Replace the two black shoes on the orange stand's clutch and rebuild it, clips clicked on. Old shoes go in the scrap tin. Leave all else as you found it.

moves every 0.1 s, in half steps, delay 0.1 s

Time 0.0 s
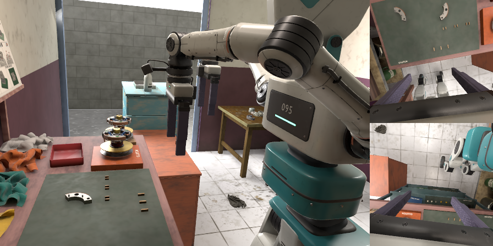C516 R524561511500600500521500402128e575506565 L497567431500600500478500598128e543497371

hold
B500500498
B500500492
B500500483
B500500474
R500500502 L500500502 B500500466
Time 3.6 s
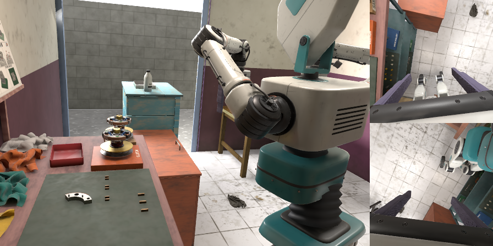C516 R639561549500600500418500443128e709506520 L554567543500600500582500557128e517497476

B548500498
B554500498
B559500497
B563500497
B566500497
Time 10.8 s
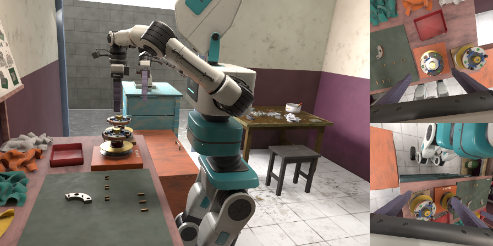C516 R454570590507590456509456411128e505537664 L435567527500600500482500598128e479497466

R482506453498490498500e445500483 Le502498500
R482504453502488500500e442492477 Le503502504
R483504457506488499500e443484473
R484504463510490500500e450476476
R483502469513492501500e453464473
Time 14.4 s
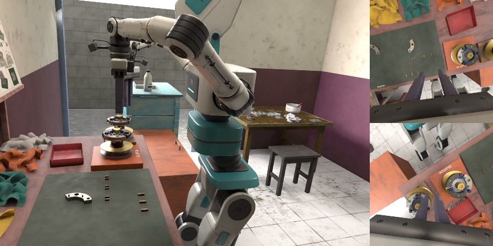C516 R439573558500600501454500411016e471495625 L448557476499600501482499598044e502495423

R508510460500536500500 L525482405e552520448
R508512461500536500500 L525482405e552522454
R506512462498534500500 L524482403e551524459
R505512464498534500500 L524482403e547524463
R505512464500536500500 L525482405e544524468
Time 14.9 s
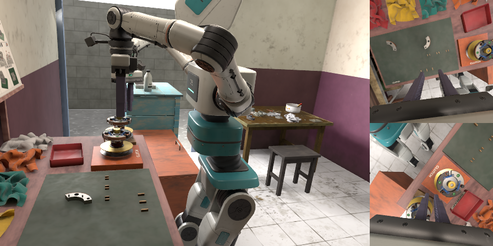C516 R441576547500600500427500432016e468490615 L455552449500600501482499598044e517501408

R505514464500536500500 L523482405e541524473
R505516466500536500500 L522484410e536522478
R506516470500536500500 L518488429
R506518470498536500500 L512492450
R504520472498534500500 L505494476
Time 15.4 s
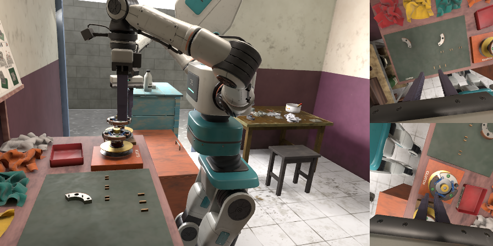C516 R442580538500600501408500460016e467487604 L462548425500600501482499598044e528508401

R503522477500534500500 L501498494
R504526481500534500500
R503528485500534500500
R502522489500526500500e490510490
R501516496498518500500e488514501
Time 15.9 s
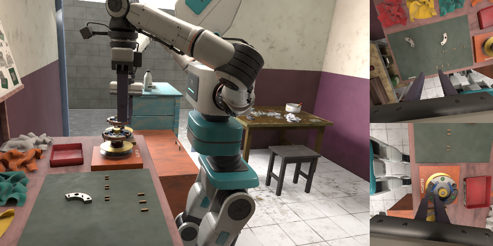C516 R443587532500600501400500493016e466487595 L462547422500600500482500598044e529508401

R500510500498510500500e493508504
R500504500e498504500
hold
hold
R500512500
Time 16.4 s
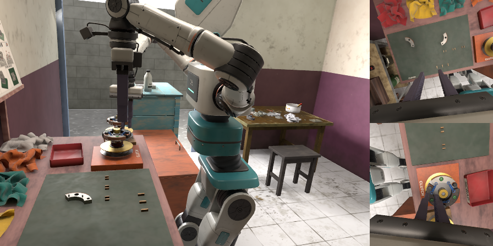C516 R443590531500600500400500501016e464489596 L462548422500600500482500598044e529509401

R502526498
R502528498
R500522500
R500514502
R500508500
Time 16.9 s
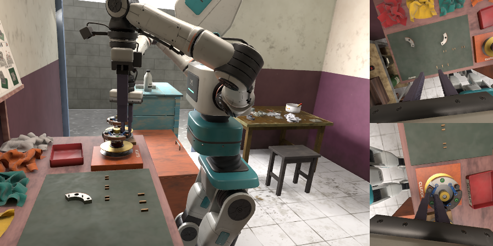C516 R444595531500600500400500501016e462491594 L462547422500600500482500598044e529508401

hold
hold
R500504500500500500483
hold
hold
hold
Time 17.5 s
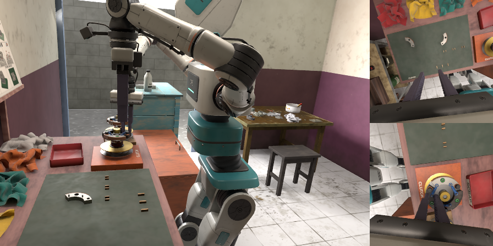C516 R444595531500600500400500501016e462491594 L462547422500600500482500598044e529509401

hold
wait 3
R502496500498500498500
R502490500
R500490500492500500500
R500492498484500501500
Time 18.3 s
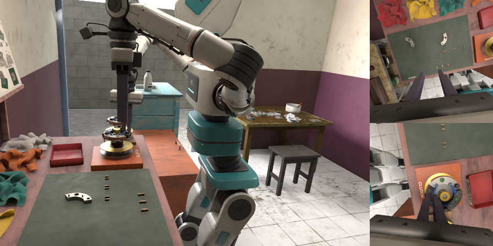C516 R444595531500600499400500501010e462491595 L462547422500600500482500598044e529509401

R500494500482500500500
R500496500484500499500e498514547
R502496498484500499500
R502496498482500502500e499522551
R502494498482498500500
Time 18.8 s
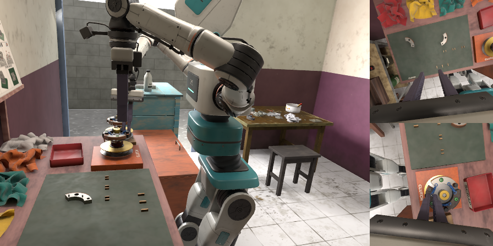C516 R443594531500599484400500502010e463493606 L462547422500600500482500598044e529508401

R500494500482498500500
R500494500484500499500
R502496500484500501500
R502498500484500501500
R500498500482500500500e505530544
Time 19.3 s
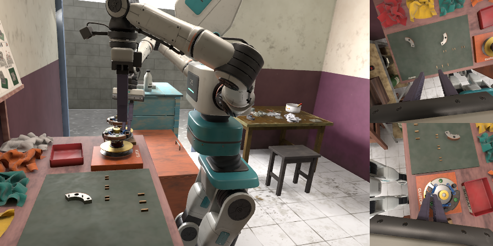C516 R443593531499595468400500501010e463499618 L462547422500600500482500598044e529508401

R500496500484500499500e503538544
R500496500486500501500
hold
hold
hold
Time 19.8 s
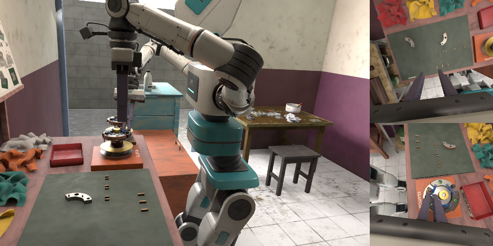C516 R443593531499590456400500501010e465506628 L462547422500600500482500598044e529508401

R500498500500496500500
R498498500500492498500
R496500501498486498500
R494500501498484500500
R494500501500486502500
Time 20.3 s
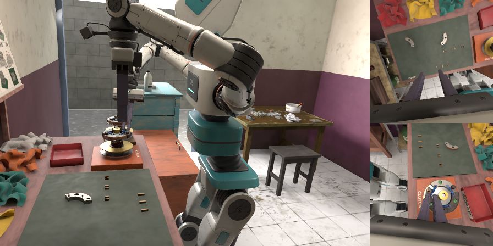C516 R443592531503590456400501495009e464508628 L462547422500600500482500598044e529508401

R496500501500492502500
R498500500500496500500
R498500500500498500510
R498500500500500500505
hold
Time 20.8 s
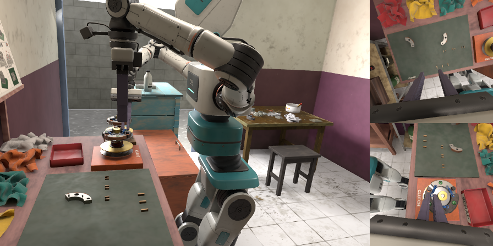C516 R442592531506590457401500487009e463510628 L462547422500600500482500598044e529508401

hold
R498498498
R500486500
R500470498504504499503
R499472494511514496500
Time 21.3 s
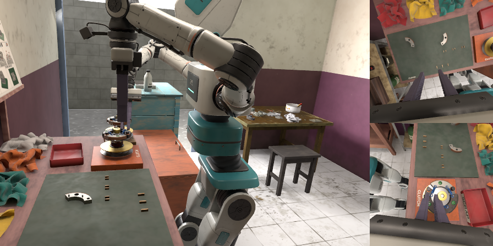C516 R442591531506590456401500488014e463509628 L462547422500600500482500598044e529508401

R499482486519522494500
R497490478523526493500
R495496475525528493500
R494498473525528493500
R494500471523530495500
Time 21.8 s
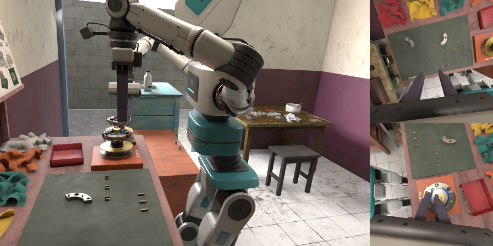C516 R441586527503596472401506508017e461499614 L462547422500600500482500598044e529508401

R496504472522530497500
R497508476522530499500
R496512482523528501500
R498518488521526502500
R499522494513518501500
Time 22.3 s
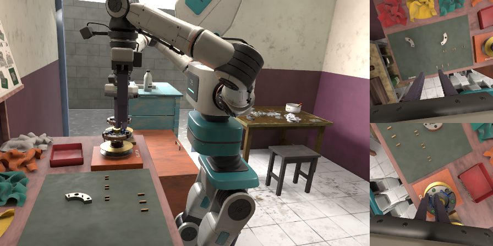C516 R440588520501600493407503537017e460493591 L462547422500600500482500598044e529508401

R500524498506508501500
R500524500
R500522500
R500516500
R500508500e501498496
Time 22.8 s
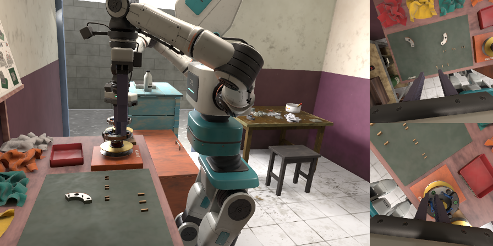C516 R440594519500600500411500545017e460494584 L462547422500600500482500598044e529508401

hold
hold
R500502500500502500500
R500502500500502500482
R500502500500500500500
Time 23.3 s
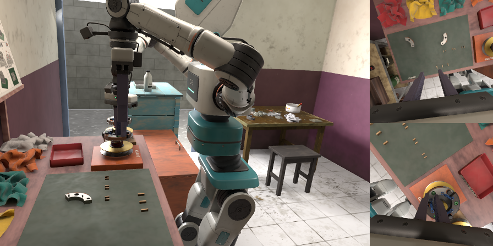C516 R440595519500600500411500545017e460494583 L462547422500600500482500598044e529508401

hold
hold
hold
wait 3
R500500500505498497500
R500498500511498494500
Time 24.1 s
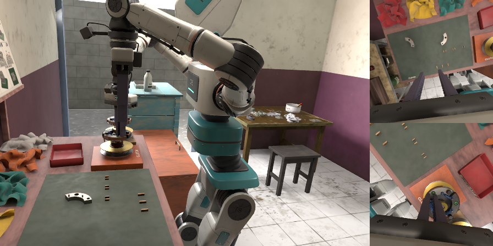C516 R440595519500600500411500545009e460494583 L462547422500600500482500598044e529508401

R500498500517500492500
R500498502518500490500
R500498502520500490500
R500500502520500490500
R500500502520500490500
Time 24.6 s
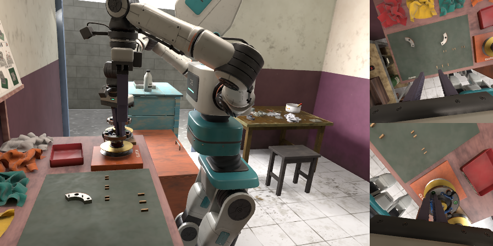C516 R440594519508599514411500545009e459498574 L462547422500600500482500598044e529508401

R500500502520500490500
R500500502522500489500 L500500500
R500498500520500490500e491544459
R500494500517500492500
R500490500513500493500
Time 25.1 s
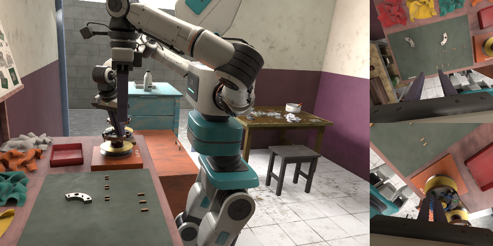C516 R440594520517593533411501545009e457506562 L462547422500600500482500598044e529508401

R500492500507500496500
R500496500
hold
hold
R500482500
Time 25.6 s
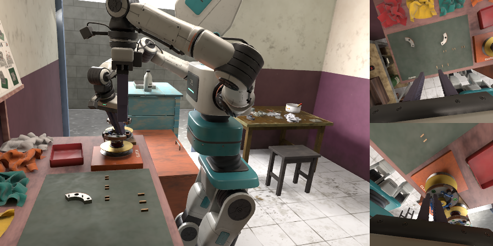C516 R440592520520590539411501545009e458509558 L462547422500600500482500598044e529508401

R503466495500498500500
R517466474494494501500
R534476450486488501500
R548484428482484502500
R558496418480482502500
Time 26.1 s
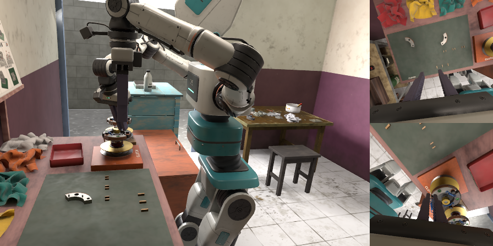C516 R445585512517593534408502539009e460505558 L462547422500600500482500598044e529508401

R558518416478482503500
R553540423477480505500
R542566440477478505500e489524496
R529586455475476505500
R518598470475478507500
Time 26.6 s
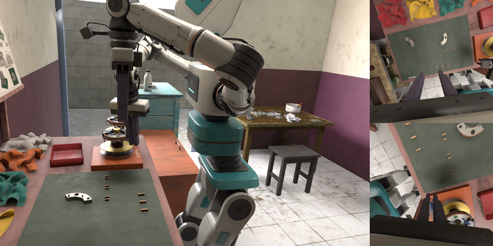C516 R459596492508598517402505519009e462506552 L462547422500600500482500598044e529508401

R510602481479480507500
R508594490483482506500
R503582495485486507500
R500556500491492504500e485530507
R500534500e485532507
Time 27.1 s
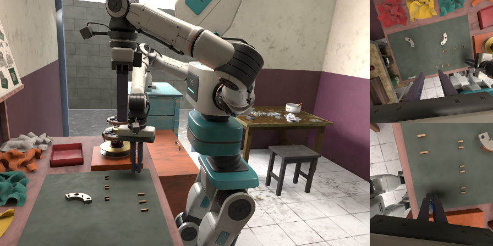C516 R462621489500600501400500502009e457515553 L462547422500600500482500598044e529508401

R498516500e493518504
R498508500500500502510e498508500
R500502500500500502507e500502500
Re500500500
hold
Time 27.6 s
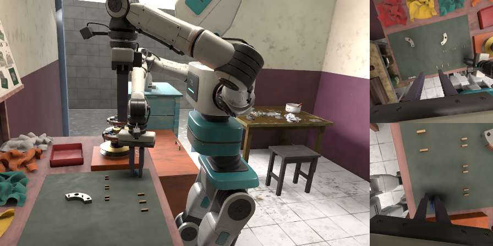C516 R462624489500600500400500502019e455520554 L462547422500600500482500598044e529508401

hold
hold
hold
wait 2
R500478500500504500500
R498452500500508500500
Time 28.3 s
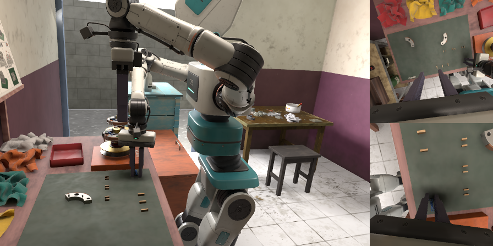C516 R462623489500600500400500502016e455520554 L462547422500600500482500598044e529508401

R495426505500518500500
R494410511500528500500
R487406517500534500500
R481414525500536500500
R474424534500536498500e509452543
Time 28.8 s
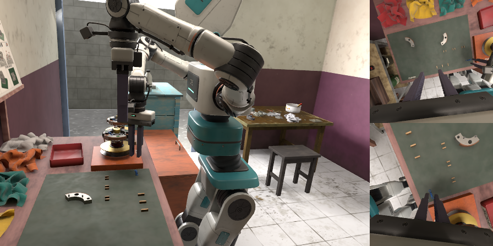C516 R459601491500600500403500525016e457508561 L462547422500600500482500598044e529508401

R468436542502536498500
R458450554502536500500
R452462563500536500500
R446476573500534500500
R439488578502532500500
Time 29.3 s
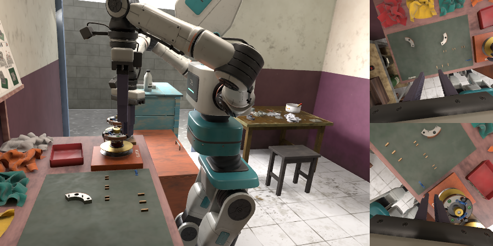C516 R449587506500600499418501557016e458498576 L462547422500600500482500598044e529508401

R437496581502532500500
R438502583502532500500
R438506583502532500500
R440510576500532500500e503502551
R457514556500526502500e503502534
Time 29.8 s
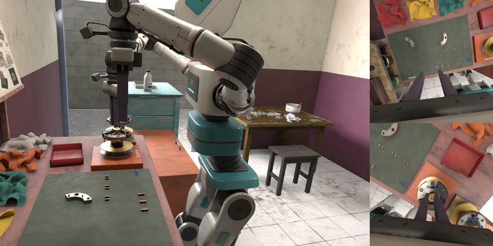C516 R431587528501600500439501579016e457498594 L462547422500600500482500598044e529508401

R474516534502518502500e500504518
R489512515
R495504503500502500500
hold
hold
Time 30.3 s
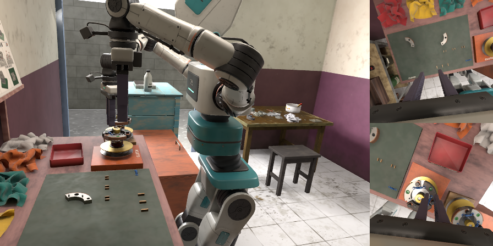C516 R426589534501600500448501586016e457499599 L462547422500600500482500598044e529508401

R500512500500498502500
R500524498500496502500
R500526498
R500522500
R500514500
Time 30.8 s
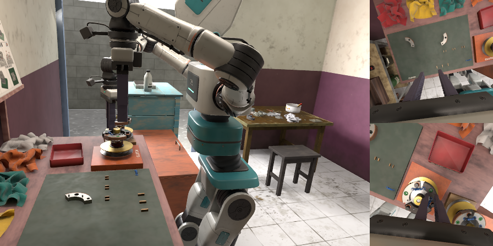C516 R426594534500600500447500585016e456501599 L462547422500600500482500598044e529508401

R500506500
hold
R500502500500500500483
hold
hold
hold
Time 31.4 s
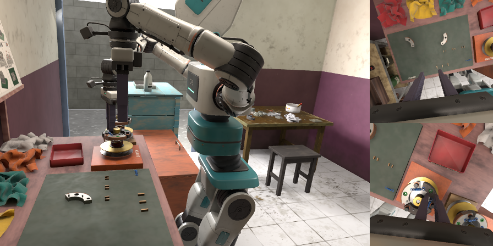C516 R426595534500600500447500585013e455501599 L462547422500600500482500598044e529508401

hold
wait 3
R498498500502500498500
R498492500503500495500
R500492500506500491500
R500492500508500488500
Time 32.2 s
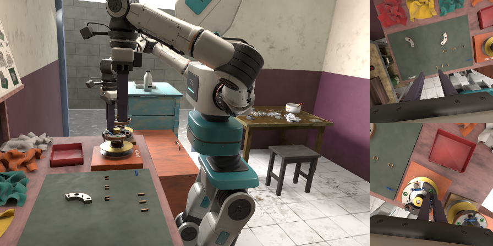C516 R426595534502600501447500585010e455502598 L462547422500600500482500598044e529508401

R500492500509500486500
R500492500509500486500
R500492500510500488500
R500492500510500488500
R500492500509500486500
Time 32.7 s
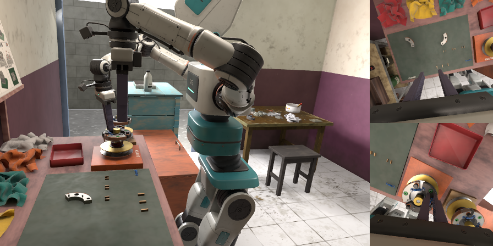C516 R426594534514599509447500585010e452506591 L462547422500600500482500598044e529508401

R500492500509500486500
R500492500509500486500
R500492500509500486500
R500492500509500486500
R500492500510500488500
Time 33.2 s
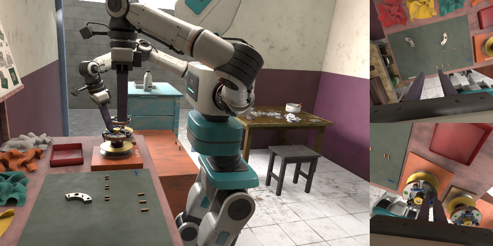C516 R426594534528595517447500585010e450512582 L462547422500600500482500598044e529508401

R500492500508500488500
R502492500508500488500
hold
hold
hold
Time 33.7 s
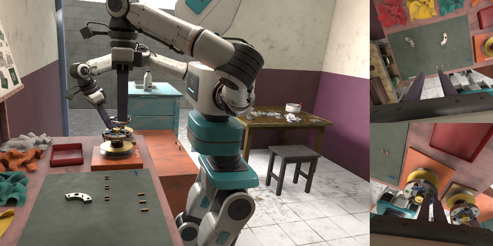C516 R426592534537590523447500585010e449517574 L462547422500600500482500598044e529508401

hold
hold
hold
R500484500
R502466498498498500500
R509466484494490499500
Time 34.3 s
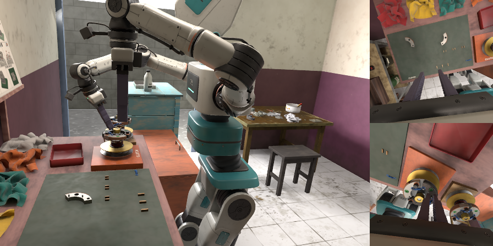C516 R426591534537590524447500585010e450516574 L462547422500600500482500598044e529508401

R518478470490478500500
R525488456486472501500
R531492444482468500500e509482486
R534496440482468500500e510486481
R536498437484468501500
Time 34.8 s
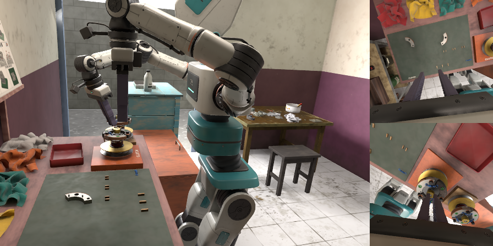C516 R432585525532592521431508571010e452512573 L462547422500600500482500598044e529508401

R536500437484468503500
R536500437484466503500
R534502440484466501500
R533506444486466501500
R532512446486466503500
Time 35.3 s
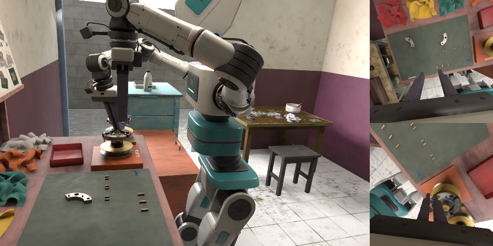C516 R441585508524596516412515544010e454510566 L462547422500600500482500598044e529508401

R528518451487466505500
R524526458487466505500
R521530463487466505500
R520534467489466504500
R516538470489466504500
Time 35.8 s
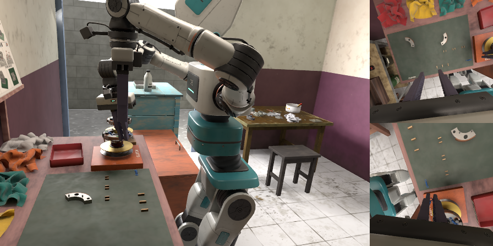C516 R449591495516598511402515511010e455512560 L462547422500600500482500598044e529508401

R515546474489466504500
R512548479489466506500
R510552481491464508500e500514490
R507556484491464508500e498518490
R506560489491466508500e495522495
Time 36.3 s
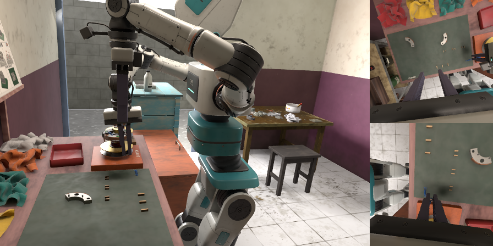C516 R453604489508600506403509477010e455517557 L462547422500600500482500598044e529508401

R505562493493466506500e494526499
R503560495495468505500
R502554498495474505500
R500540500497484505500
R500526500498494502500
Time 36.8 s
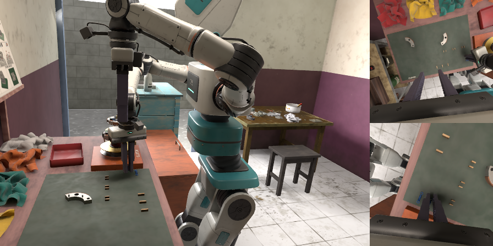C516 R454620487501600501414502448010e454524556 L462547422500600500482500598044e529508401

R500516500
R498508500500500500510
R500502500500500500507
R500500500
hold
